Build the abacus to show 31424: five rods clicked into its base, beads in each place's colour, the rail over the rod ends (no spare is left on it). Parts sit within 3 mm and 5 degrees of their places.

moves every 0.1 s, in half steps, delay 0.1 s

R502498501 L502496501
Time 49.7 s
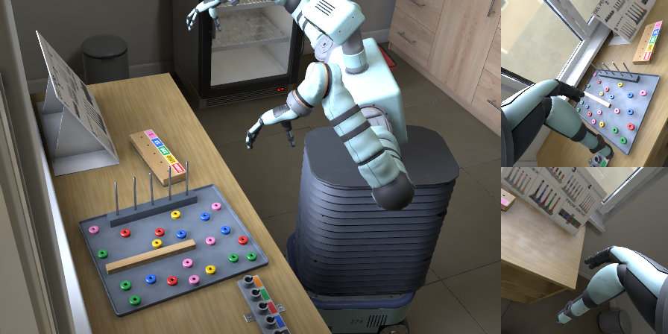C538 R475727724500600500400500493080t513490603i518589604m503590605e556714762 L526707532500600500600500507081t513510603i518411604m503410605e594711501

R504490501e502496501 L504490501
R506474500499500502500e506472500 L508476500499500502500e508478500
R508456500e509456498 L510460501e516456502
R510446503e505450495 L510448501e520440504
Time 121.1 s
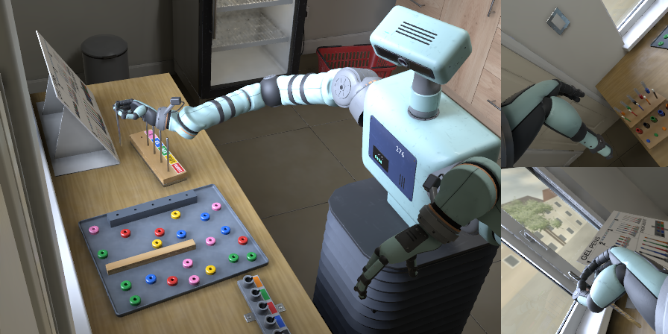C538 R424724586422484440439499579000t515531590i516544592m506538552e532730631 L567680407500600500592500539081t513510603i518411604m503410605e651675405

R507518606497496503500
R508526602499496502500
R511536599499496502500
R514544596e531524509
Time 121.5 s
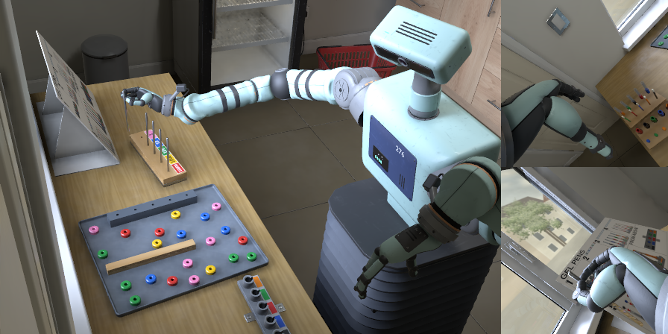C538 R426729608425482437436499577000t515531590i516544592m506538552e541728640 L567680407500600500592500539081t513510603i518411604m503410605e651675405

R518554590498498501500e518506509
R518560582499496502500
R519554566499496502500
R517540544
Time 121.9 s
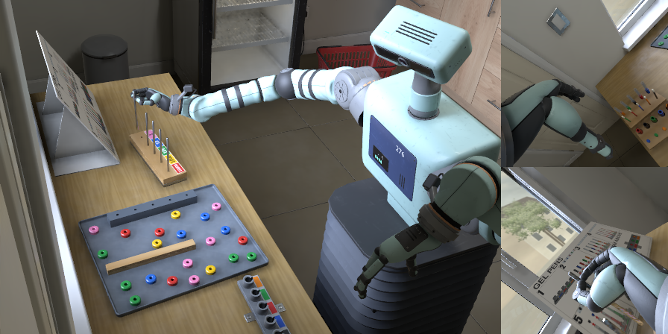C538 R429742627426481435434499575000t515531590i516544592m506538552e545729642 L567680407500600500592500539081t513510603i518411604m503410605e651674405

R510522524498498501500
R504506509
hold
hold
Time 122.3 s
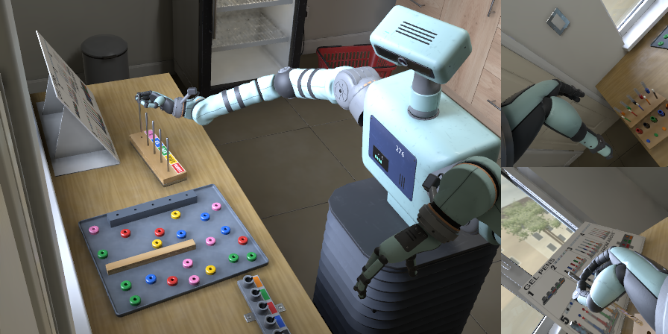C538 R431746632428480434433499574000t515531590i516544592m506538552e544728642 L567680407500600500592500539081t513510603i518411604m503410605e651674405

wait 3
R502496499
R503496497
hold
hold
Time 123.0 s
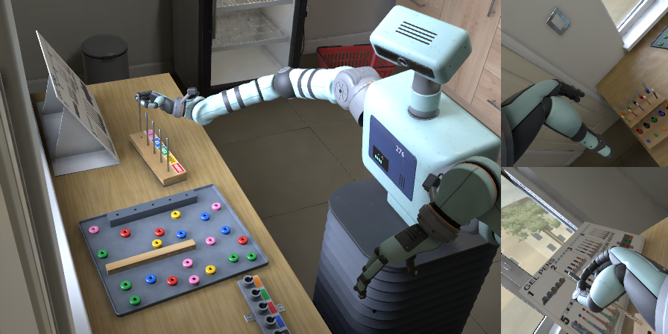C538 R431746632427480434433499574000t515531590i516544592m506538552e545729642 L567680407500600500592500539081t513510603i518411604m503410605e651674405

hold
R506504502496500499500
R508512502492500500500
hold
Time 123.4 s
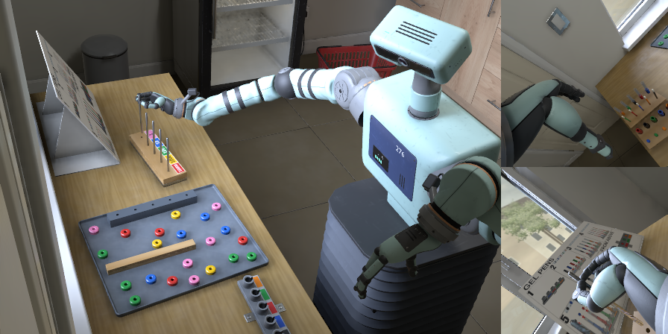C538 R431747632427479434433500574000t515531590i516544592m506538552e545729642 L567680407500600500592500539081t513510603i518411604m503410605e651674405

R502500501
hold
hold
hold
R502500501
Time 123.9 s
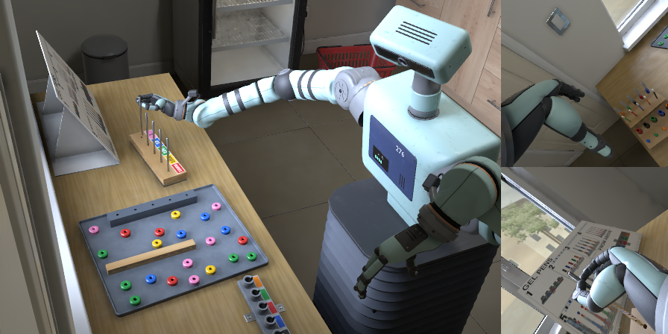C538 R431748632427478435433502574000t515531590i516544592m506538552e545730641 L567680407500600500592500539081t513510603i518411604m503410605e651674405

R500504500
R498506499
R500504500
R500504500
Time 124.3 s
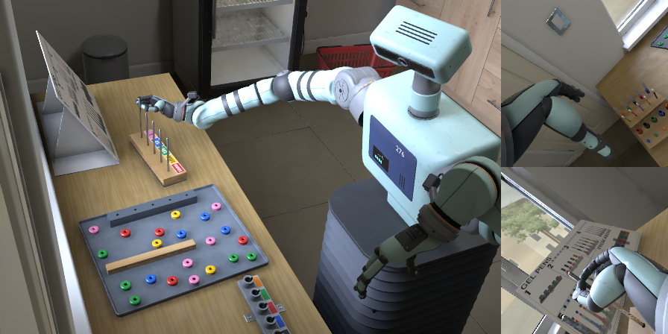C538 R431750632427478435433502574000t515531590i516544592m506538552e544730640 L567680407500600500592500539081t513510603i518411604m503410605e651674405

R501506498
R502506499
R502506501
R502506501
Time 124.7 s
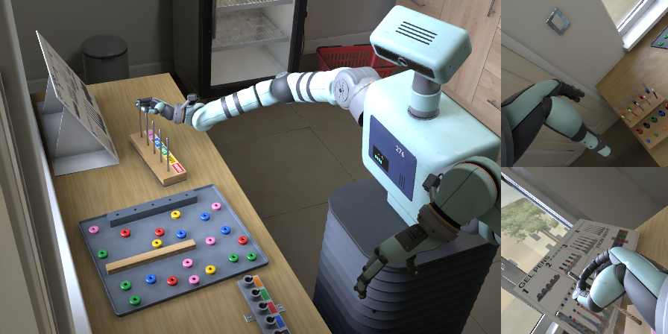C538 R431752632427478435433502574000t515531590i516544592m506538552e543731639 L567680407500600500592500539081t513510603i518411604m503410605e651674405

R502506501t502509496i503489492
R502506501
R502506499
hold
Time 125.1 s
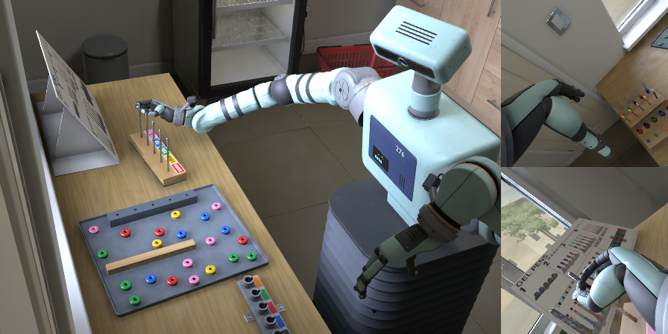C538 R431754632427478435433502574000t515531590i516544592m506538552e542732638 L567680407500600500592500539081t513510603i518411604m503410605e651674405

R502498501
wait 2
Rt502512495i503487490m500500501
Rt503518489i505482484
R504502499t503520488i505480482
R504506499t504520487i506480481
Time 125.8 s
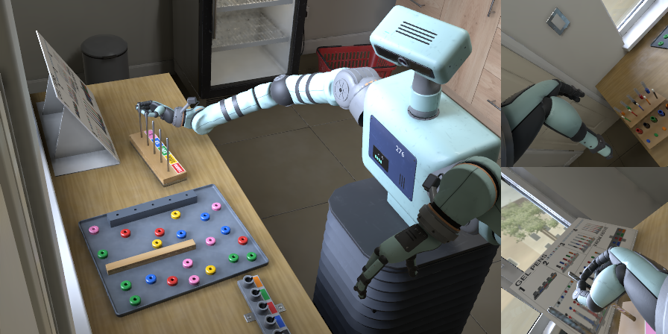C538 R431754632427478435433502574000t515531590i516544592m506538553e542733638 L567680407500600500592500539081t513510603i518411604m503410605e651674405

R502508501
R502514501
R502518501
R499518502
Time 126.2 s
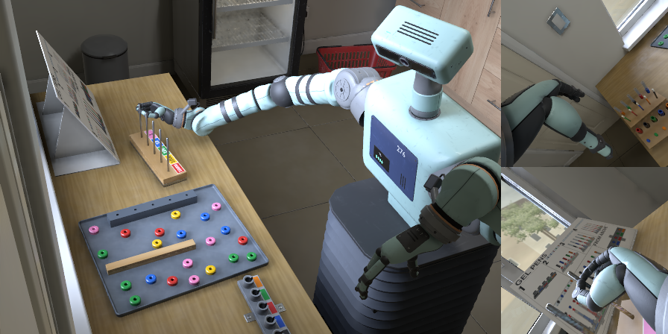C538 R431755632428477435433502574000t516531590i516543592m506538553e541733636 L567680407500600500592500539081t513510603i518411604m503410605e651674406

R499516502
hold
Rt500521485i505480483
hold
Rt500517490i504484488
R500510500t499506497i501494496
R500508500t500499500i500501500
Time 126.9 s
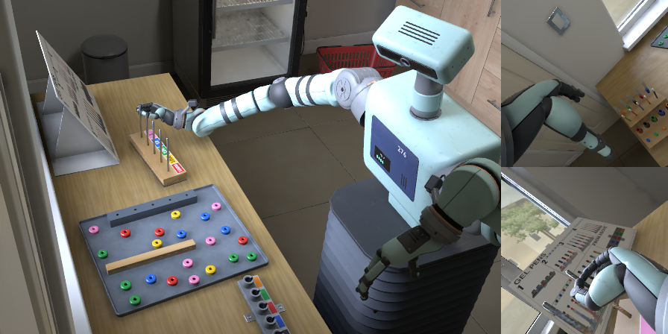C538 R431756632428477435433501574000t519531591i516543592m506538553e541734635 L568681407500600500592500539081t513510603i518411604m503410605e651674406

R500504500t500498500
R500498500t499498500i500502500
R502492501t499497500i499503500
R506490502t498494500i499508500m500500501
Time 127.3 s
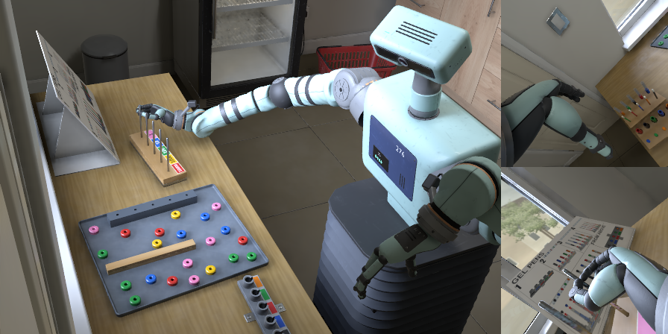C538 R431758632427478435433502574000t520529591i516544592m506538553e541734636 L567680407500600500592500539081t513510603i518411604m503410605e651674406

R518490511t497489501i499511500m500499504
R532492526t496493501m500498506
R538492526t497498500m500499506
R537490517t498502499m500500505
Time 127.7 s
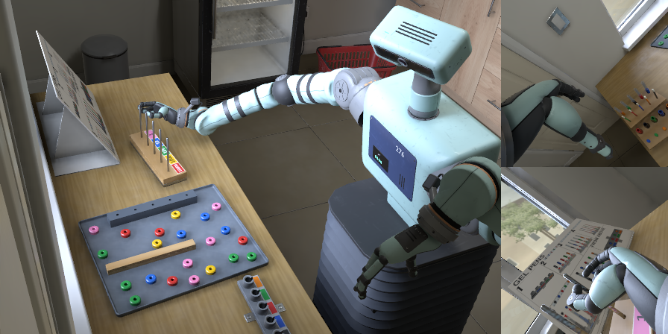C538 R434756635427478435433502574012t516520591i515555592m506537557e544733639 L567680407500600500592500539081t513510603i518411604m503410605e651674405

R523492508i500500499
Rm500500502
Rt500501500
hold
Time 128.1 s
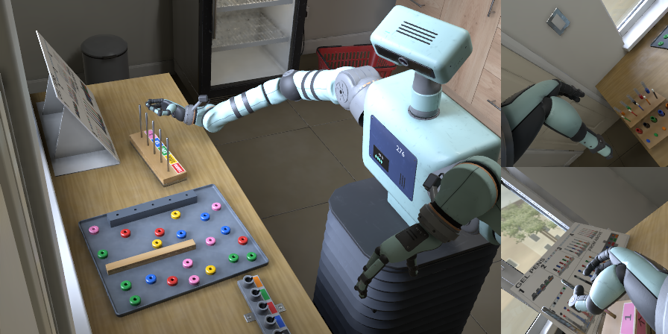C538 R439755637427478435433502574011t514522590i515556591m506537561e549731643 L567680407500600500592500539081t513510603i518411604m503410605e651674406

hold
Rt500498503i499504505
Rt500489511i498514512
Rt501476514i498525513
